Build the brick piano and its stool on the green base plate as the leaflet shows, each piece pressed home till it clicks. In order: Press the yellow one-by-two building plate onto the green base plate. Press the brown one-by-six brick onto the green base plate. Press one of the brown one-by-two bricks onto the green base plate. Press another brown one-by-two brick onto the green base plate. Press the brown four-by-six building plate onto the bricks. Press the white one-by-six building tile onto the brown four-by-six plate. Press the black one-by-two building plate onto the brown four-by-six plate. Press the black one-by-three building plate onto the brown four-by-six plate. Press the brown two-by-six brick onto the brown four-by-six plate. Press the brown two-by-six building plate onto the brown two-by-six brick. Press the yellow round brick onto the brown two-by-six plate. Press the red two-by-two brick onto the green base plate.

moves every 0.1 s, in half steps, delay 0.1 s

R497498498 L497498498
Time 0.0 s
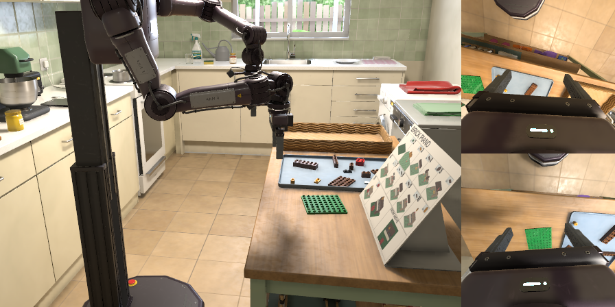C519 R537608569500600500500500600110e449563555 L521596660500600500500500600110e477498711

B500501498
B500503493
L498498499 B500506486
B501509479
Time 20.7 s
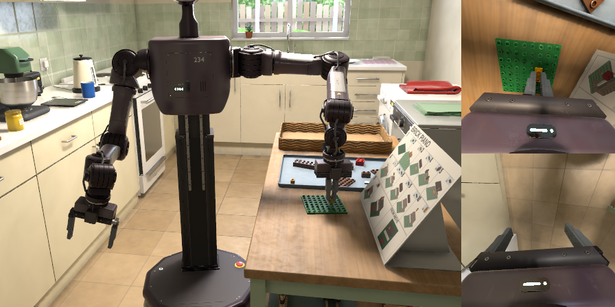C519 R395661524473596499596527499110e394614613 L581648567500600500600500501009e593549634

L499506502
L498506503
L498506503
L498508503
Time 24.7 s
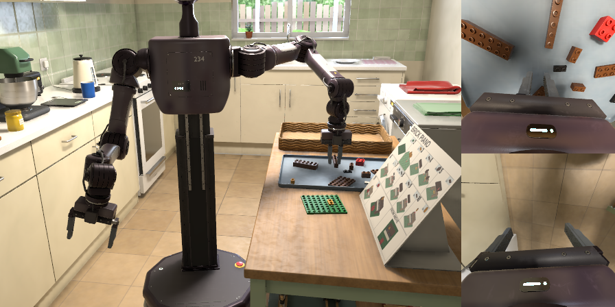C519 R395661525473596499596527499110e394614613 L600643641500600500599500490024e573539700

L521498591500504500500e463468525
L516498565e485462503
L508498539500502500500e499464492
L502498517e503472490
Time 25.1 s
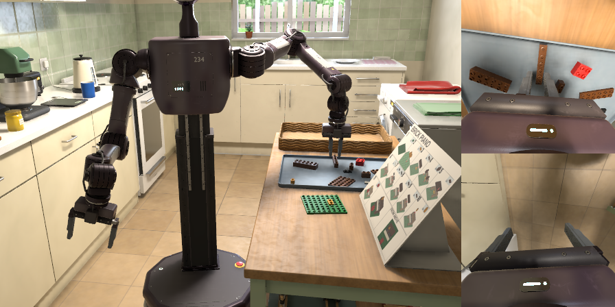C519 R395661525473596499596527499110e394614613 L605643661500600500599500487024e564532706

L501498506e504482491
Le504490495
hold
hold
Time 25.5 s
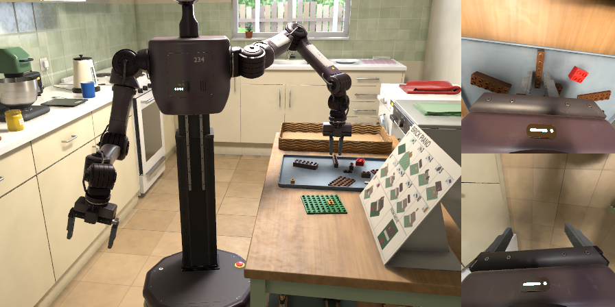C519 R395661524473596499596527499110e394614613 L606643663500600500599500486024e565527705

hold
L497504500
L498510499e513494487
L500516500e517490481
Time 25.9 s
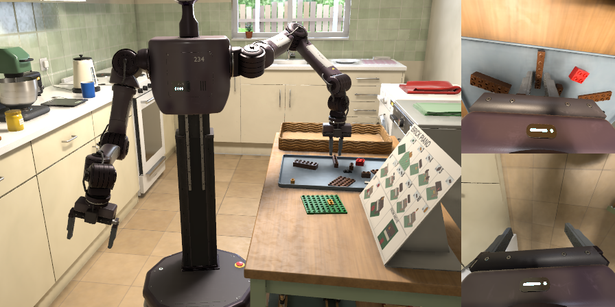C519 R395661525473596499596527499110e394614613 L606644662500600500599500487024e565527705

L502518501501502498500e517498485
L500514500e512502491
L499508502500500500477
hold
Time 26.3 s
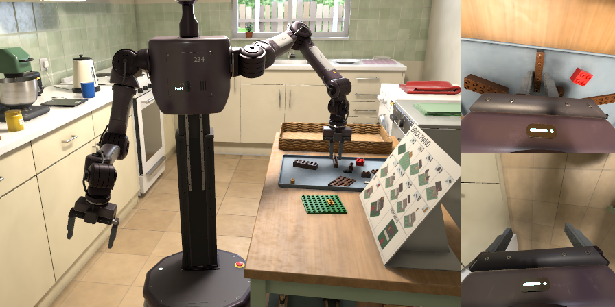C519 R395661524473596499596527499110e394614613 L607648662500600500599500486024e568526701

hold
hold
hold
hold
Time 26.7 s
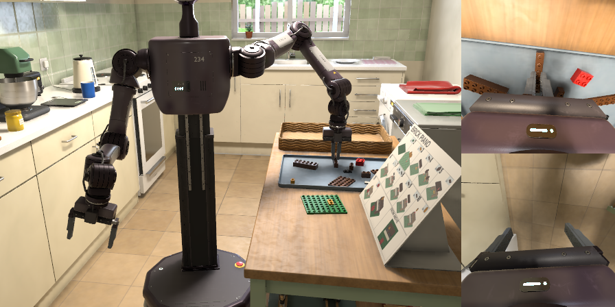C519 R395661525473596499596527499110e394614613 L607648662500600500599500486009e569527701

L498496503
L498486503
L497474500e495478496
L498458496e494460488
L496452489e492464491
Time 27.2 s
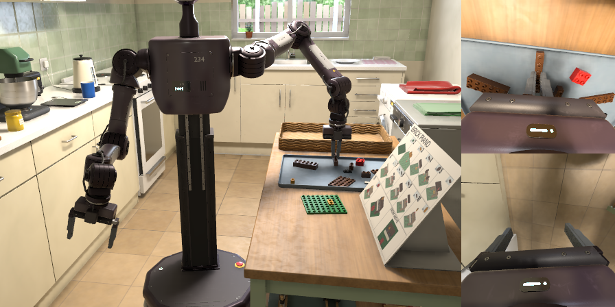C519 R395661525473596499596527499110e394614613 L606645662500600500599500486009e568524701

L490464470
L487482447500498500500
L482496421500496500500
L477500399500496500500
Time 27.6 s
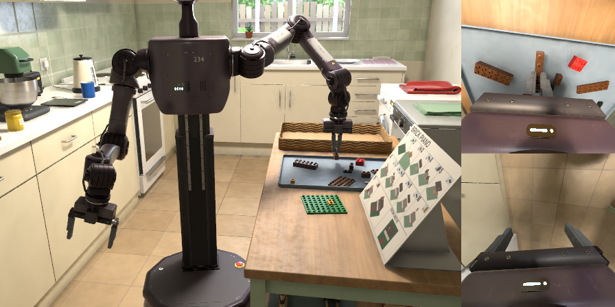C519 R395661525473596499596527499110e394614613 L605637655500600500599500487009e568520699

L473500384500494500500
L471500377498494499500e557542445
L471502377498496499500e558548434
L471500380500496500500e557548423
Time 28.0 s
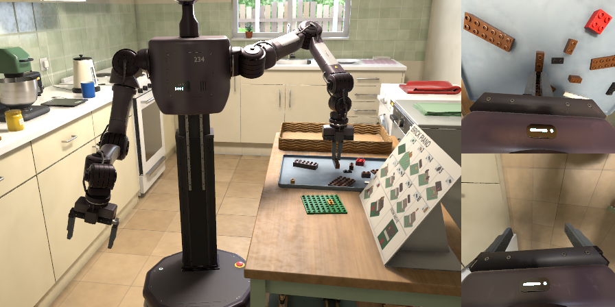C519 R395661524473596499596527499110e394614613 L599638630501600500600499491009e579527689

L471500380500494500500
L471500377500494500500
L471502377500496500500
L471502380498496499500
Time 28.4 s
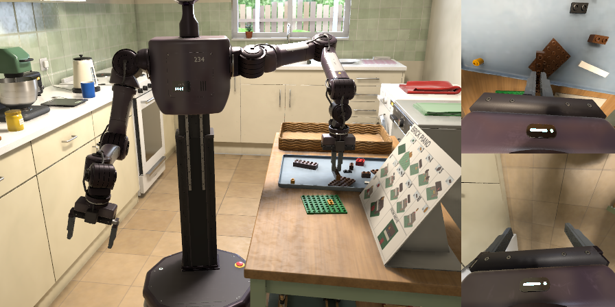C519 R395661524473596499596527499110e394614613 L593638603500600500600500495009e591537669

L473504384498494499500
L474506392
L477508415500496500500
L483508439
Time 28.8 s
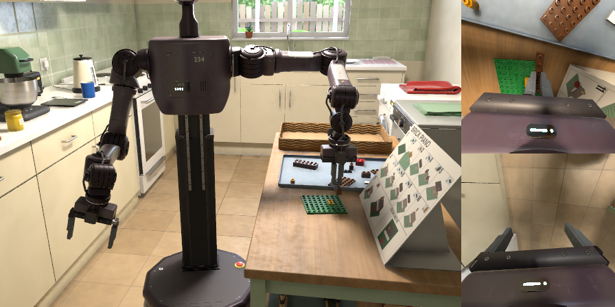C519 R395661524473596499596527499110e394614613 L587640577500600500600500498009e594548646

L491508466
L495508486
L497508498
hold
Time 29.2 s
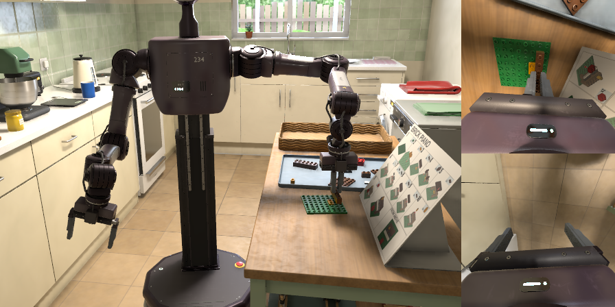C519 R395661524473596499596527499110e394614613 L585642567500600501600500500009e593552637

L499500502
hold
hold
hold
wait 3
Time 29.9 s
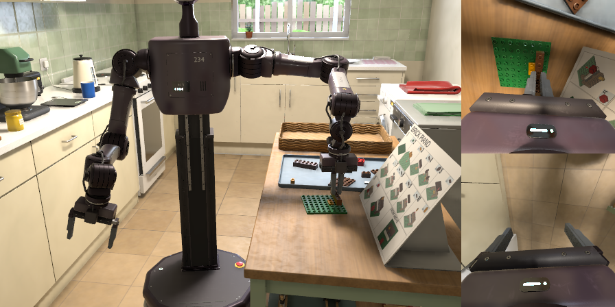C519 R395661524473596499596527499110e394614613 L585643567500600500600500500009e593552637

L498502503498498499500
L498508503
L499510504
L499508502
L499508502
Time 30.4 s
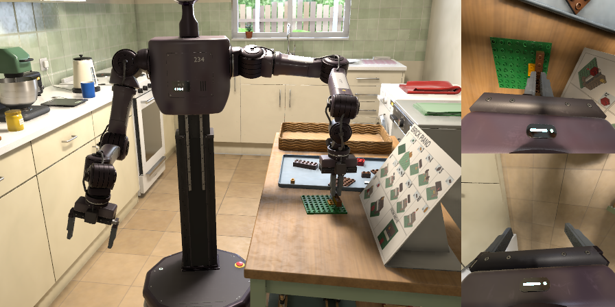C519 R395661524473596499596527499110e394614613 L585645567501600500600499500009e593552637

L498506503
L498506503
L499508502
L499512502
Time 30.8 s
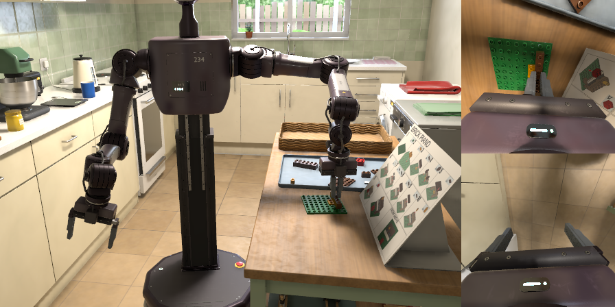C519 R395661524473596499596527499110e394614613 L585646567501600500600499500009e593553637

L499518502e499500489
L499522502
L499522502
hold
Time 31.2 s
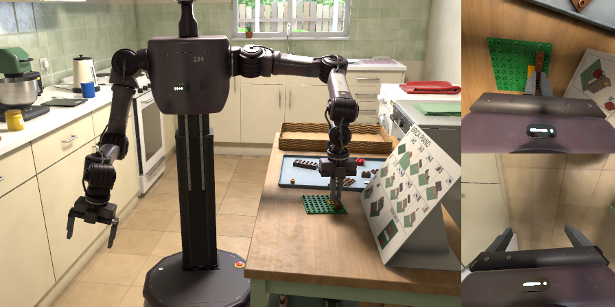C519 R395661525473596499596527499110e394614613 L585647567501600500600499500009e593552636

hold
hold
L498518503
L498514503
L498510503
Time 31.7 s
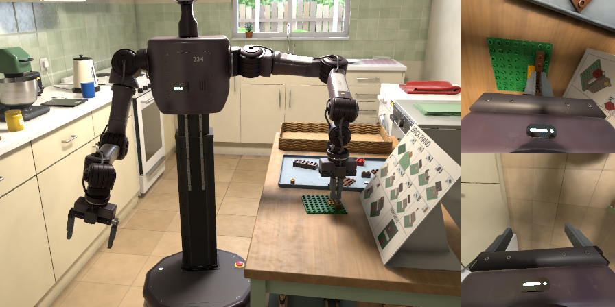C519 R395661525473596499596527499110e394614613 L585647567501600499600499501009e593552636

L498508503
L498504503
L499502502
L499500502
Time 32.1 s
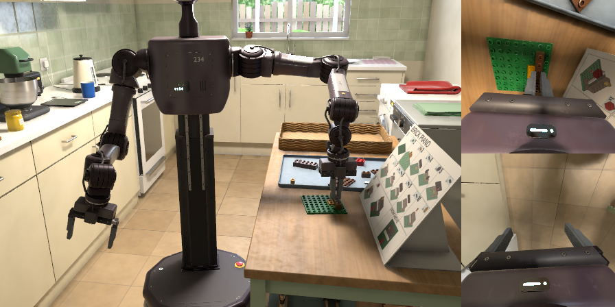C519 R395661524473596499596527499110e394614613 L585647567501600499600499500009e593552636

L499498502502500501511
hold
L498498503
hold
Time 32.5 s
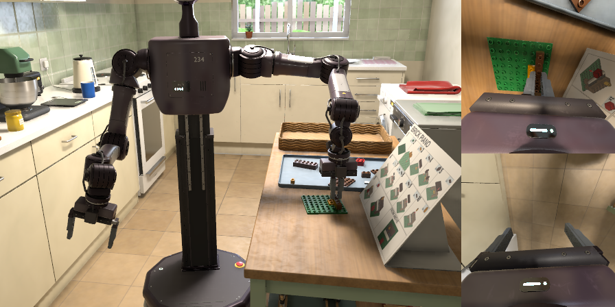C519 R395661524473596499596527499110e394614613 L585647567500600500600500500018e593552636

L498496503
L498488503
L498480506500504500500
L501478521500512500500
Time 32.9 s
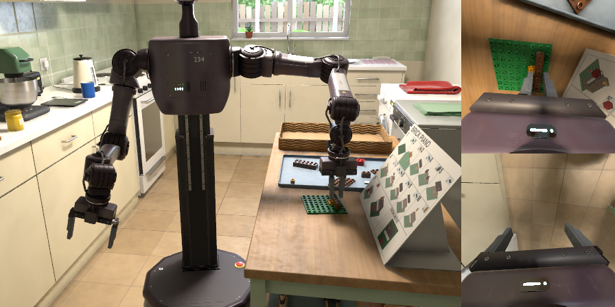C519 R395661524473596499596527499110e394614613 L585646568500600500600500500020e593552636

L504482541500524500504
L509488564500540500500
L517496583500552500500
L528498595500562500500
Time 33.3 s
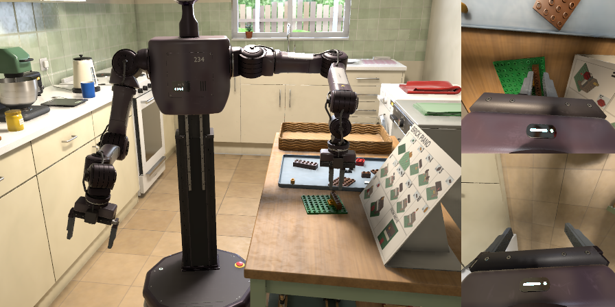C519 R395661524473596499596527499110e394614613 L587643578500600500597500476020e594548645

L536498598500568500500
L542498593500570500500e488470574
L549500590500572500500
L558498582500572500500
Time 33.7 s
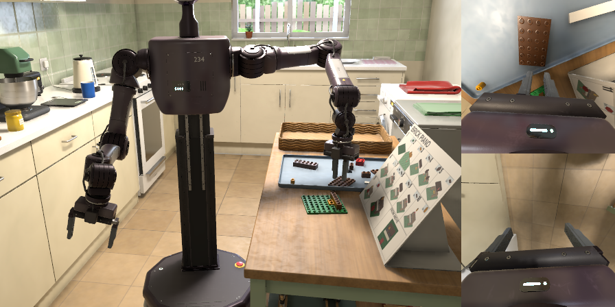C519 R395661525473596499596527499110e394614613 L596643599500600500573500431024e592540663

L568498579500572500500
L574498572500570500500
L577498567500570500500
L575498557500564500500
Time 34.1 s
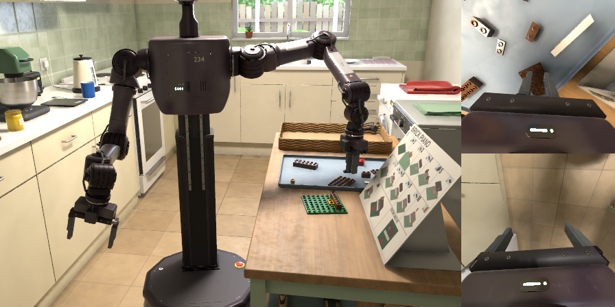C519 R395661525473596499596527499110e394614613 L612643615500600500527500404024e589533673

L569498545501552498500
L549498528501536498500
L531498516498524499500
L514498508498512499500
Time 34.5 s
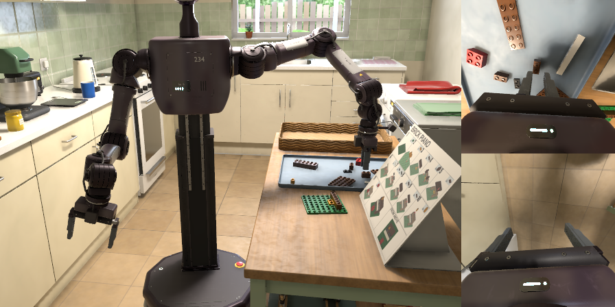C519 R395661524473596499596527499110e394614613 L626643623500600500492500400024e588530673

hold
hold
L500500503500502500500
L502500504
L504502505500502500500
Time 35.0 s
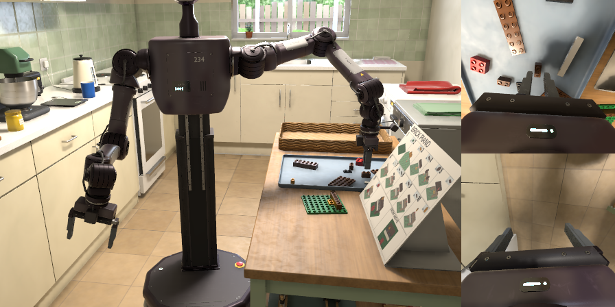C519 R395661524473596499596527499110e394614613 L627643624500600500487500401024e588530673

L505506506500504500500
L502510504
L500512503
L499512502
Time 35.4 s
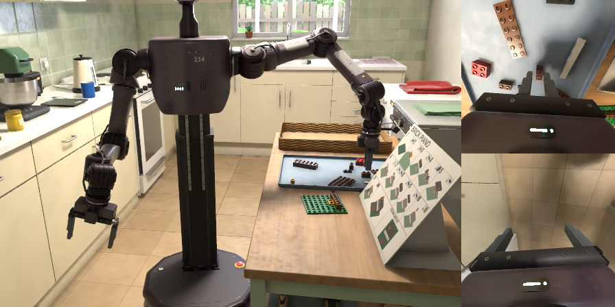C519 R395661525473596499596527499110e394614613 L628645625500600500486500401024e589531672

L499512502
L499508502
L499504502501500498477
hold
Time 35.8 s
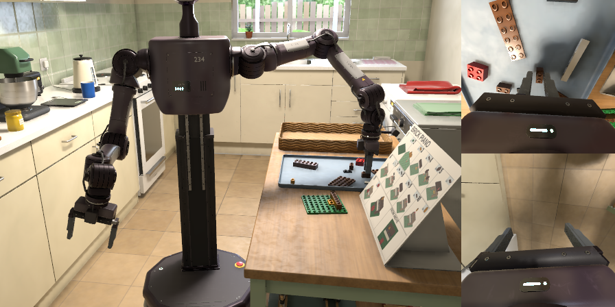C519 R395661524473596499596527499110e394614613 L628647625500600500486500401024e589532671

hold
hold
hold
hold
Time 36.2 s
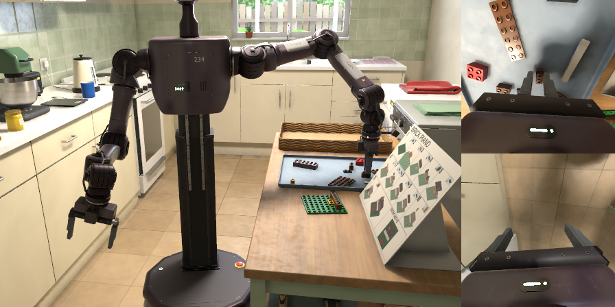C519 R395661524473596499596527499110e394614613 L628648625500600501486501401014e590532670

hold
hold
hold
L499486502e497504510
L497470500e495498514
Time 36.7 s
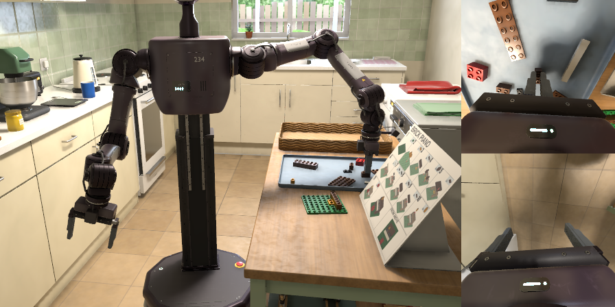C519 R395661524473596499596527499110e394614613 L628647625500600501486501401008e590532670

L493456500
L486452495
L471464478499498502500
L455484460499496502500
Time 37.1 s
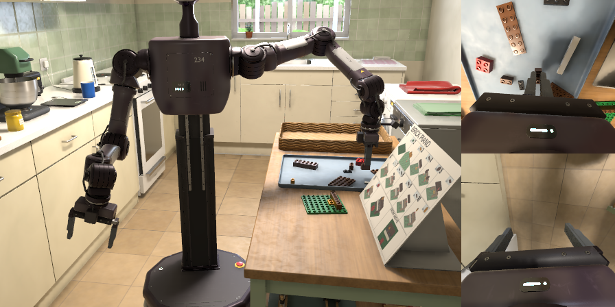C519 R395661525473596499596527499110e394615613 L627639624501600500486500401008e588530674

L435496443500494500500
L419498428500494500500
L408500420500494500500
L403500416500492500500
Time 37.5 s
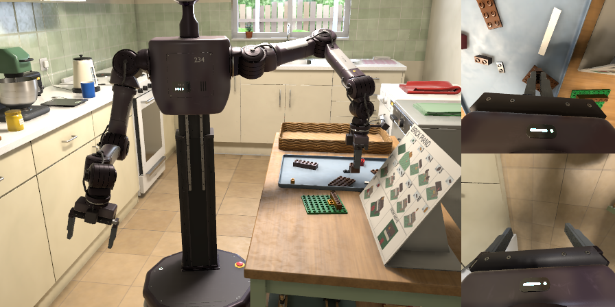C519 R395661524473596499596527499110e394614613 L611638610500600500490500400008e589531672

L402500415500492500500
L403498416500492500500
L408498420500492500500
L413500426500494500500
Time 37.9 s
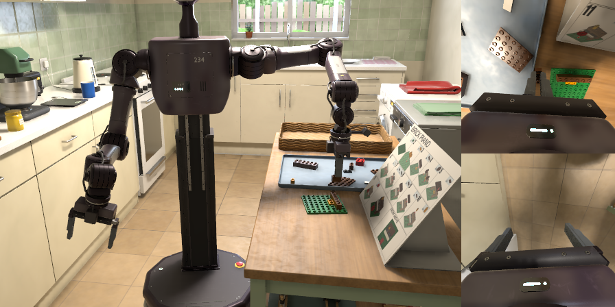C519 R395661524473596499596527499110e394615613 L590638590500600500496500400008e593539661

L429502438500496500500
L447506454499496502500
L468516476
L484526491
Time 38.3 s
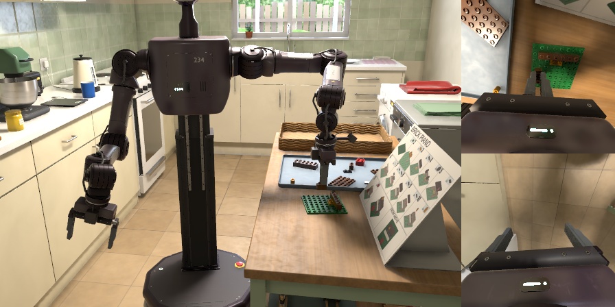C519 R395661524473596500596527499110e394615613 L576639578500600500500500400008e594548647

L496526499
L499520502
hold
hold
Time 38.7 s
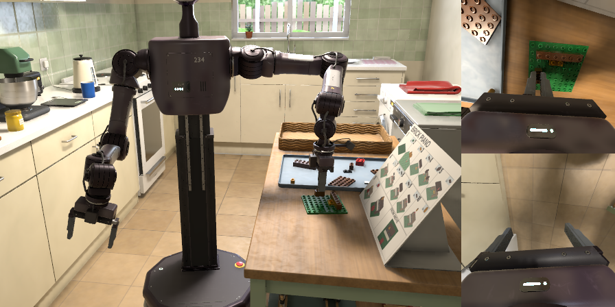C519 R395661525473596499596527499110e394615613 L575645577500600500500500400008e594550644

hold
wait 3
L502500501500504497500
L506500502501510496500
L506502502500510497500
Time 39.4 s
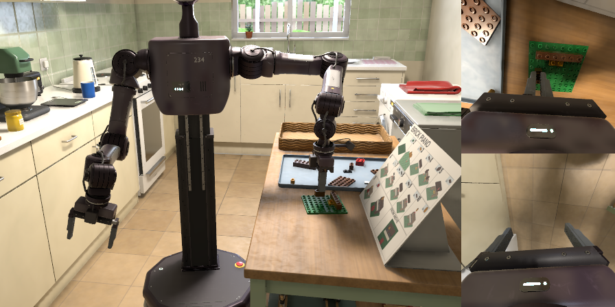C519 R395661524473596499596527499110e394615613 L576645577500600500499500400008e594550644

L503504502500506497500
L500504503
L499504502500500500500
L499506502
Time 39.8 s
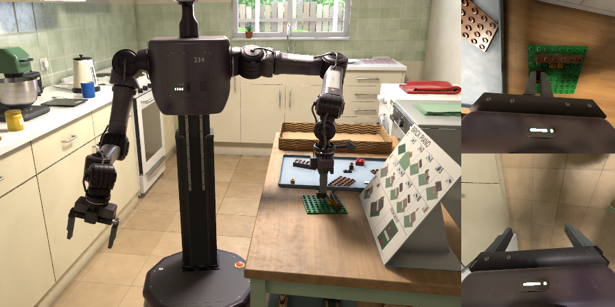C519 R395661524473596499596527499110e394615613 L577646577502600500494500400008e594551644

L499508502500500503500
L498508503
L498512503
L496512502
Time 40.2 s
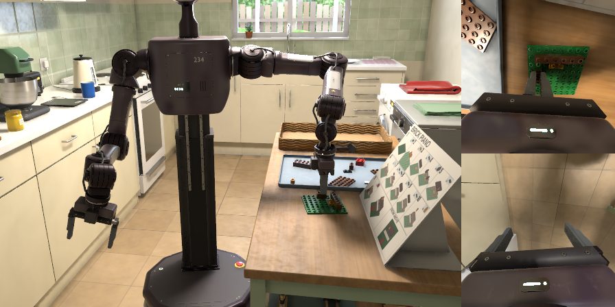C519 R395661525473596499596527499110e394615613 L577647577501600500494500400008e594551643

L496514502
L498516503
hold
hold
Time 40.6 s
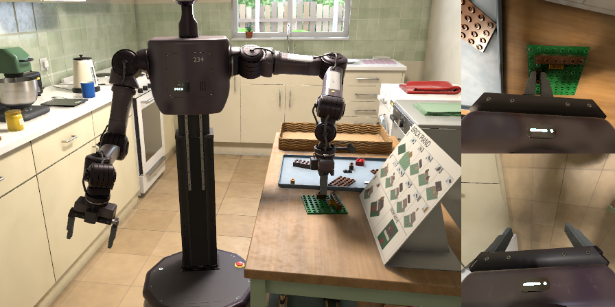C519 R395661525473596499596527499110e394614613 L577647577501600500494500400008e594551643

L498514503
L498510503
L498508503
L496506502
L496504502
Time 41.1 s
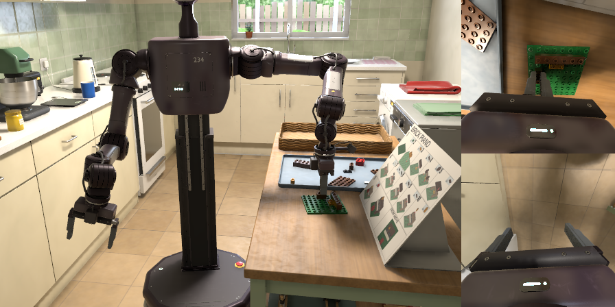C519 R395661524473596499596527499110e394615613 L577647577501600500494500400008e594551643

L496502502
L496500502
L496498502500502503511
hold
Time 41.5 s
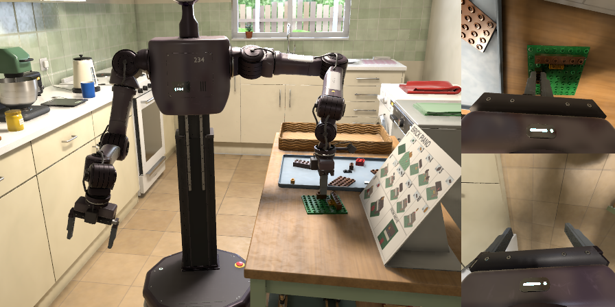C519 R395661524473596499596527499110e394615613 L577647577501600500494500400008e594551643

L499498502500500500500
hold
hold
hold
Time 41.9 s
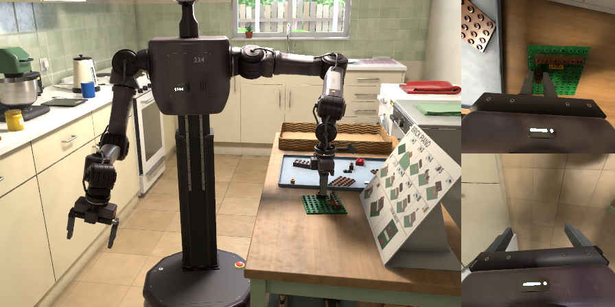C519 R395661524473596499596527499110e394615613 L577647577500600500493500400019e594551643

hold
L498490503
L501482506500498500500
L508478519500490500500
L517478533500482500504
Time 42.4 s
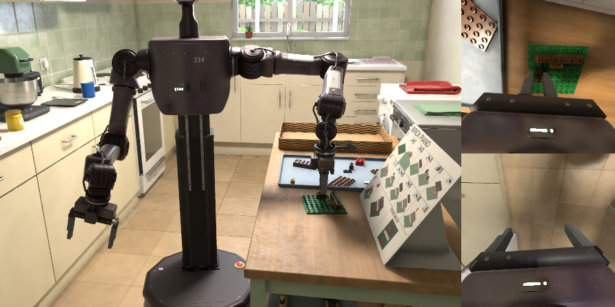C519 R395661524473596500596527499110e394615613 L577645578500600500495500400019e594549646

L530486556500472500500
L544496577498460499500
L555500593498450499500e490454578
L561498602500446500500
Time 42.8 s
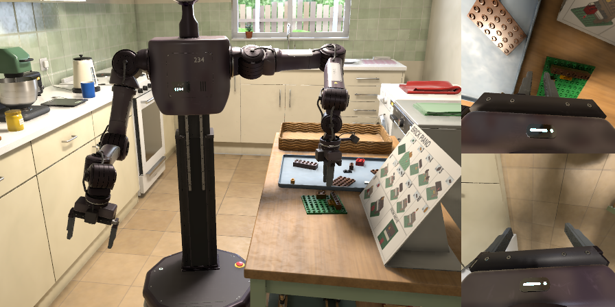C519 R395661524473596500596527499110e394614613 L586643592501600500521500402023e593540660

L559498603499444502500
L561498607500442500500
L563498609500442500500
L563498606500442500500e469470557
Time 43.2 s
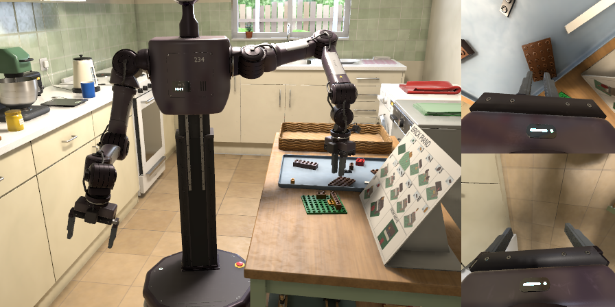C519 R395661525473596499596527499110e394614613 L598643612500600500556500417023e589531673

L563498606500444500500e470480553
L561498602500446500500
L554498591500452500500
L544498574500460500500
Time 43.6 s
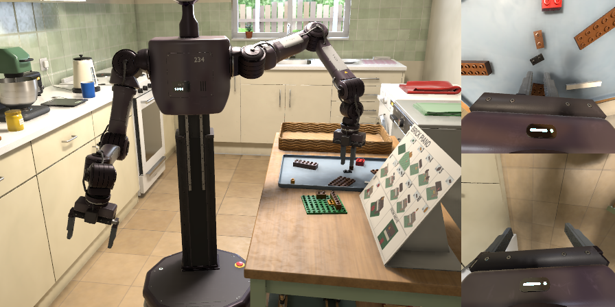C519 R395661525473596499596527499110e394614613 L612643635500600500586500449023e582526684

L530498553500472500500
L517498533501482498500
L506498515
L501498506500498500500
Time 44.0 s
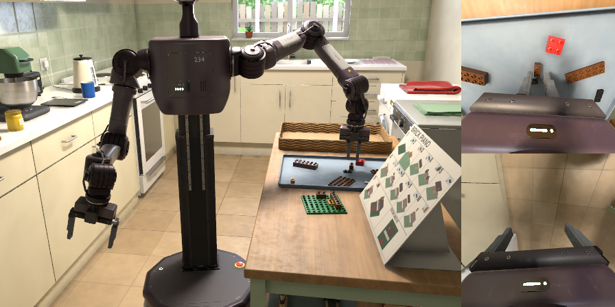C519 R395661525473596499596527499110e394614613 L620643647500600500595500470023e579525688

hold
hold
hold
L496504499
L492510497
